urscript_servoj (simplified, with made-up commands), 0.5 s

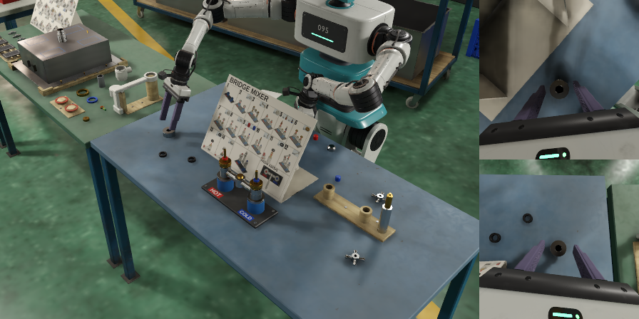R joints 85 52 -101 83 -107 59 -132, 604 -354 61, 35 -6 -93, -17 -99 0, 73. L joints 85 21 -115 129 -126 68 -103, 301 25 24, 18 -16 -97, -64 -77 1, 73. Torso joints 382. Base. Camera 1538 1085 1168, -54 -59 -61, -74 67 0
right: servoj([1.4792, 0.9017, -1.7652, 1.4440, -1.8718, 1.0380, -2.3076])
right: rq_move(109)
left: servoj([1.4837, 0.3713, -2.0096, 2.2521, -2.1919, 1.1944, -1.7986])
left: rq_move(110)
set_torso([0.382])
set_base([0.000, 0.000, 0.0000])

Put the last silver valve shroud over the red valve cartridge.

left: servoj([1.4799, 0.3702, -2.0123, 2.2485, -2.1969, 1.1929, -1.7975])
left: rq_move(182)
